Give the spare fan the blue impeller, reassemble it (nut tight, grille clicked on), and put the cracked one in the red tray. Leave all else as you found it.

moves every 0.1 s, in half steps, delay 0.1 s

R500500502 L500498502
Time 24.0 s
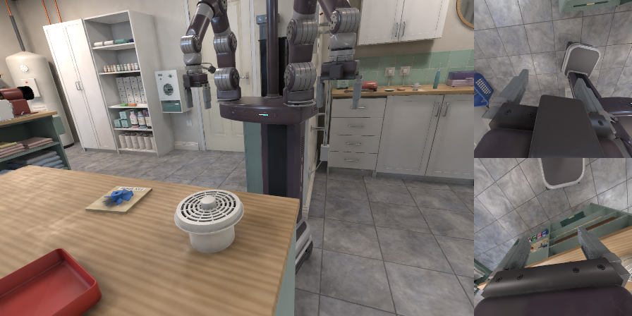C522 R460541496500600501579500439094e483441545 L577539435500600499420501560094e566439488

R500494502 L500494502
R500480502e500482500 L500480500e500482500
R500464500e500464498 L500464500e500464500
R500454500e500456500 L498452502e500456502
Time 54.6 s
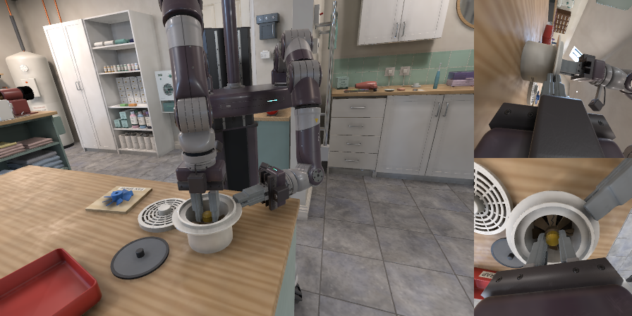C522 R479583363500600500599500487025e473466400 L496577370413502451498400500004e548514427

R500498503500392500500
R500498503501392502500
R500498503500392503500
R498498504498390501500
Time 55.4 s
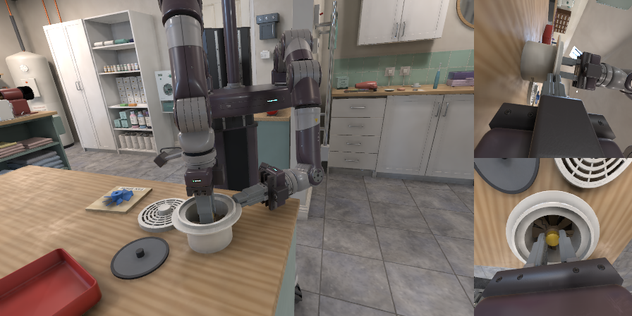C522 R479583363501600501494499600025e473466400 L496577370413502451498400500004e548514427

R498498501497390502500
R500498500497392502500
R500498500497392500500
R500498500497400500500
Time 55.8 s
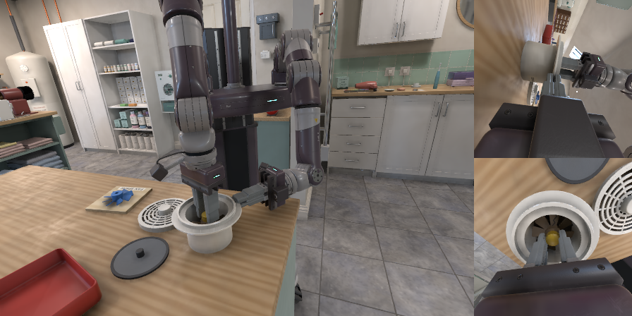C522 R479583363500600501429499571025e473466400 L496577370413502451498400500004e548514427

R500498500497438500500
R500498500497478500500
hold
hold
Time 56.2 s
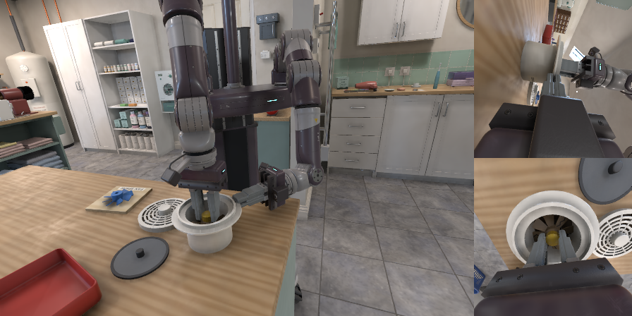C522 R479583363500600501404500530025e473466400 L496577370413502451498400500004e548514427

R502498499499504498514
R502498499499512498500
R500498500500550500500
R500498503500588500500
R501498502500604500500
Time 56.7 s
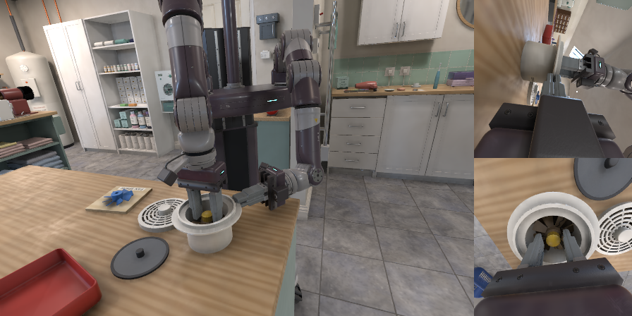C522 R479582363500600501411500546039e473467400 L496577370413502451498400500004e548514427

R501498502500606500500
R502498503500608500500
R502498503500608500500
R501498502500608500500
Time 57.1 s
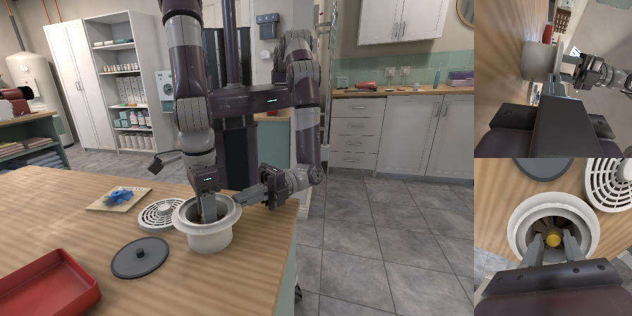C522 R479582363500600500472500596039e473466400 L496577370413502451498400500004e548514427

R501498502500608500500
R500498503500608500500
R500498503500606500500e499498496
R501498502500606500500
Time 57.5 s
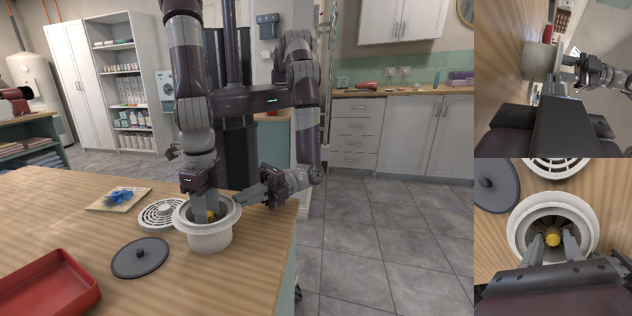C522 R479582363500600500551500586039e473466401 L496577370413502451498400500004e548514427

R501500502499608498500
R501500502499608498500
R501498502502608499500
R502498503502608499500
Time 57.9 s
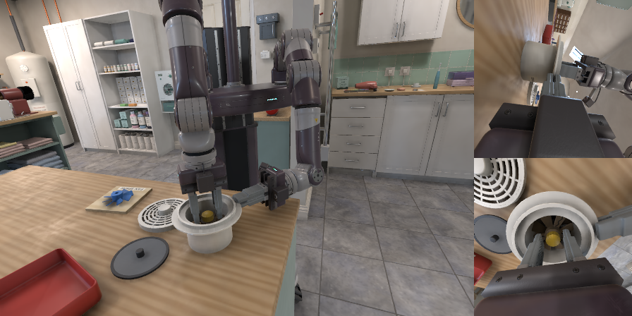C522 R479583363500600500598500521039e473466400 L496577370413502451498400500004e548514427

R500498503500608500500
R500498503500606500500
R501498502500606500500
R501498502500608500500
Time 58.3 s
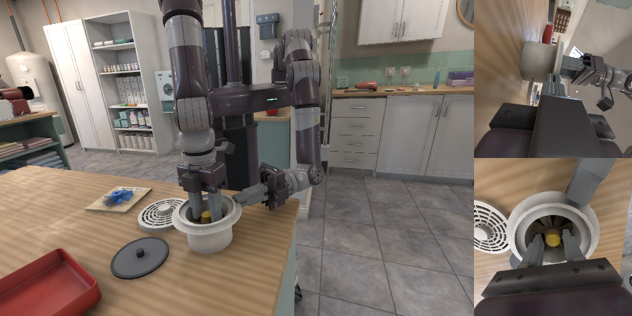C522 R478583363500600500582500443039e473466400 L496577370413502451498400500004e548514427

R501498502499608498500
R501498502499608498500
R501498502500608500500
R501498502500608500500
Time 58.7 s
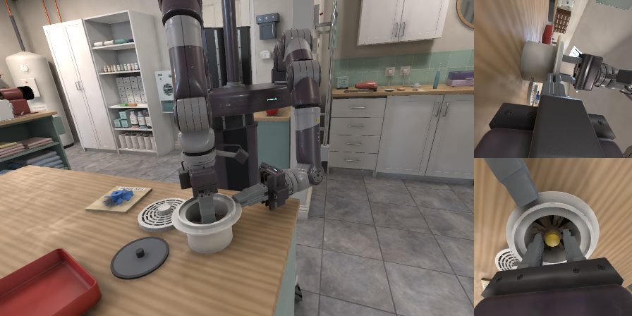C522 R479583363500600500514500401039e473466400 L496577370413502451498400500004e548514427

R501498502500606500500
R501496502500606500500
R501496502500600500460
R501498502500566500500
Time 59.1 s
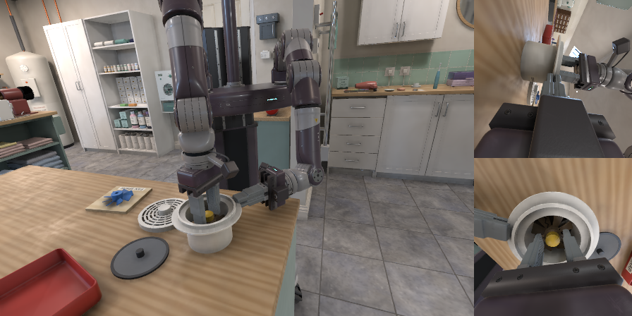C522 R478583363500600500437500422039e473466400 L496577370413502451498400500004e548514427

R501498502500520500500
R501498502498460501500
R501498502498414501500
R501498502500394500500
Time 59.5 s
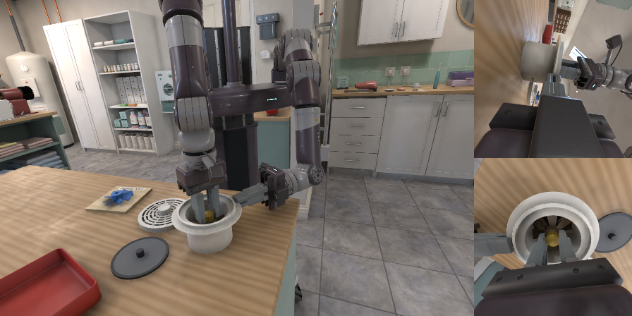C522 R479582363500600500426500433025e473466400 L496577370413502451498400500004e548514427

R501498502500392500500
R501498502498392501500
R501498502498390501500
R501498502498390501500
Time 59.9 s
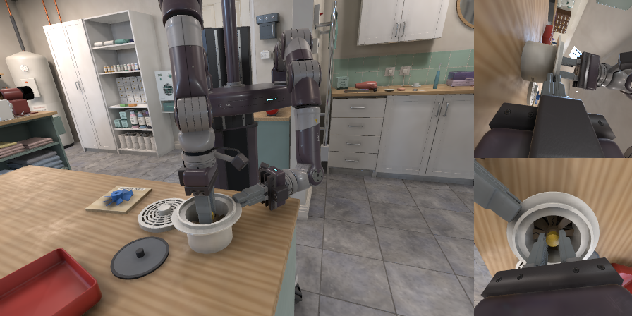C522 R479582363500600501498501400025e473466400 L496577370413502451498400500004e548514427

R501498502498392501500
R501498502498392501500
R501498502498392501500
R501498502500392500500
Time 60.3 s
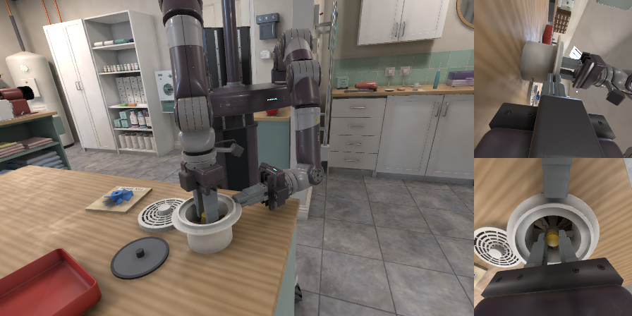C522 R479582363500600500565501424025e473466400 L496577370413502451498400500004e548514427

R501498502500390500500
R501498502500390500500
R501498502500392500500
R501498502500392500500
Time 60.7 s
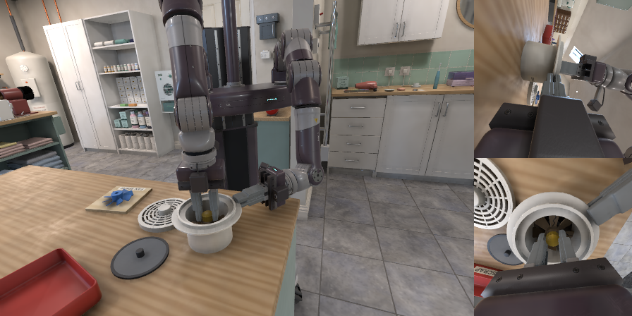C522 R479582363500600500600500507025e473466400 L496577370413502451498400499004e548514427

R501498502498392501500
R501498502498392501500
R501498502498390501500
R501498502498390501500
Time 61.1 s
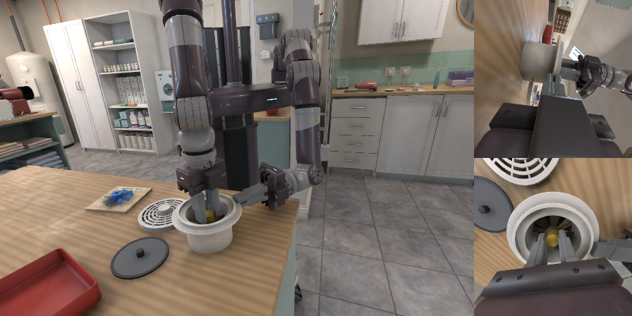C522 R479582363500600500562500578025e473466400 L496577370413502451498400499004e548514427

R501498502498392501500
R501498502498392501500
R501498502498392501500
R501498502498390501500
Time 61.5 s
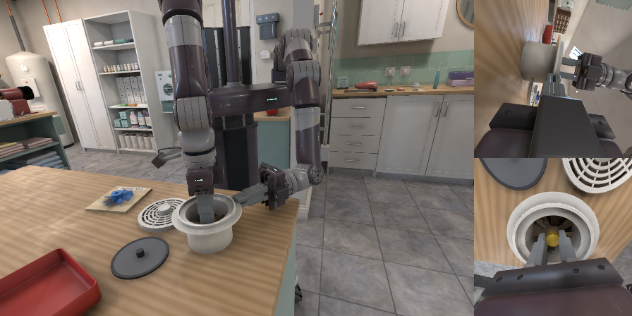C522 R479582363500600501484499599025e473466400 L496577370413502451498400500004e548514427

R501498502498390501500
R501498502497392500500
R501498502497400500500
R501498502498438501500
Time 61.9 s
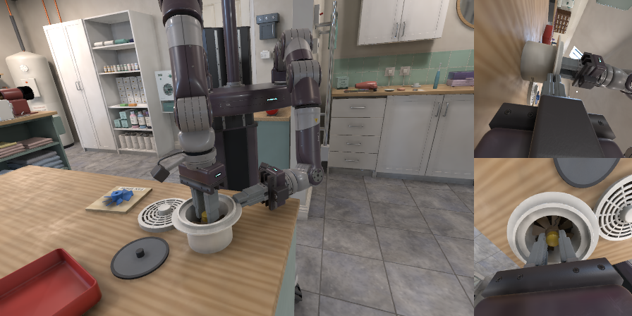C522 R479582363500600501416500555025e473466401 L496577370413502451498400500004e548514427

R501498502500478500500
hold
hold
R501498502499504498514
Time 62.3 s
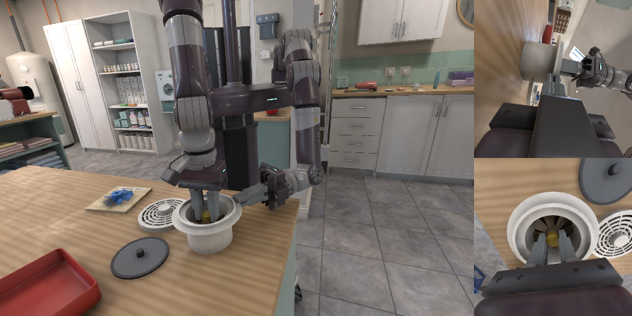C522 R479582363500600500404500529025e473466401 L496577370413502451498400500004e548514427

R501498502499514498500
R501498502500550500500
R500498503500588500500
R501498502500604500500
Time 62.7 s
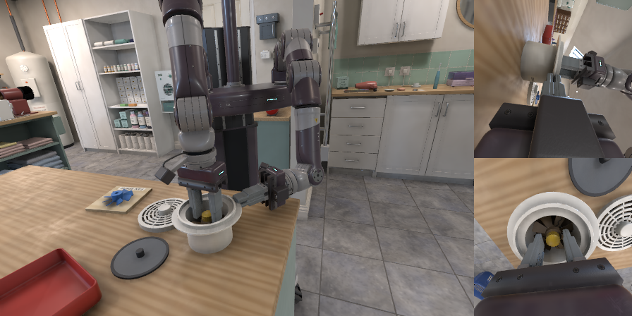C522 R479582363500600500416500554039e473466401 L496577370413502451498400500004e548514427

R501498502500606500500
R501498502500608500500
R501498502499608498500
R501498502499608498500
